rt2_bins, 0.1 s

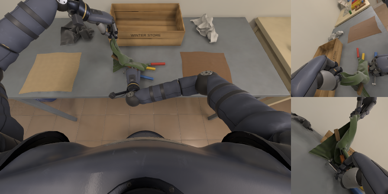R 512 88 18, 58 5 -81, 81 7 58, 0, tips 20 47 121, 17 60 126, 5 56 125, -12 55 120, -27 53 109. L 584 160 215, 4 -8 -100, -49 87 -9, 0, tips 15 -54 118, 23 -57 125, 4 -48 122, -12 -50 122, -28 -52 110. Base. Head 0 66. Camera 110 1 596, 41 0 -91, 0 -100 0

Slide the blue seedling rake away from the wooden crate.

0 124 124 128 127 138 131 255 128 128 128 128 128 128 128 128 128 128 128 128 128 128 128 133 131 124 127 127 126 255 128 128 128 128 128 128 128 128 128 128 128 128 128 128 128 128 128 128 128 128
